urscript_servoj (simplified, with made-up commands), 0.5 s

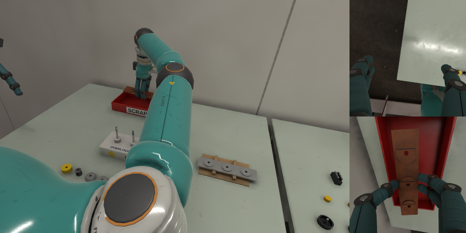R joints 127 32 -78 39 95 -85 -138, 718 -60 78, 18 8 -98, -98 12 -17, 34, tips 0 -26 145, 12 26 146, -12 26 146. L joints 151 98 -96 113 -64 100 -44, 431 318 180, 0 0 -100, 0 -100 0, 126, tips 0 75 145, 12 -74 147, -12 -74 147. Torso joints 340. Base. Camera -51 -281 482, 83 9 -55, 15 -99 6
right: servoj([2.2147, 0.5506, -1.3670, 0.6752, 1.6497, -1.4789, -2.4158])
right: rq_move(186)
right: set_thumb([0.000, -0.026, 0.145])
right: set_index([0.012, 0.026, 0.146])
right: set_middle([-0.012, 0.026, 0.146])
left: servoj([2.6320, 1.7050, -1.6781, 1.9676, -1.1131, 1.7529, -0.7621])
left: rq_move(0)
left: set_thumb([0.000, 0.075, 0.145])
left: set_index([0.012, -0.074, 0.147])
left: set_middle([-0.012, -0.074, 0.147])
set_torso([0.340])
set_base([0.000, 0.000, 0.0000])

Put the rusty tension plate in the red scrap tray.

right: servoj([2.1414, 0.5714, -1.3671, 0.7591, 1.6106, -1.4144, -2.3475])
right: rq_move(216)
right: set_thumb([0.000, -0.005, 0.137])
right: set_index([0.012, 0.009, 0.141])
right: set_middle([-0.012, 0.009, 0.141])
left: servoj([2.6324, 1.7061, -1.6780, 1.9686, -1.1131, 1.7531, -0.7619])
